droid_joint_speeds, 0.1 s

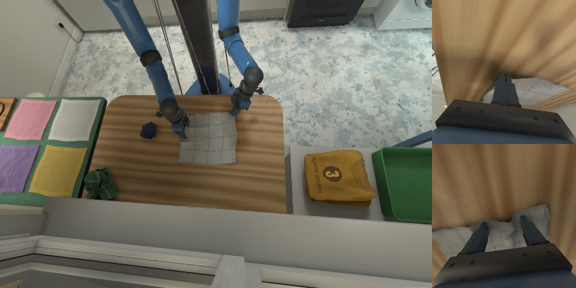R joints -28 11 93 0 -104 -62, 455 -16 151, 0 0 -100, -100 0 0, 69. L joints 22 -16 122 25 -98 -91, 367 230 171, 25 -35 -90, 94 30 15, 2. Torso joints 638. Base. Camera 812 276 1028, -31 -14 -94, -8 99 -12

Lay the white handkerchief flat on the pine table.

[-0.03, -0.06, 0.07, 0.00, -0.02, 0.03, 0.16, -0.15, -0.27, 0.18, -0.31, 0.34, -0.30, 0.95, 0.000, 0.000, 0.000, 0.00]
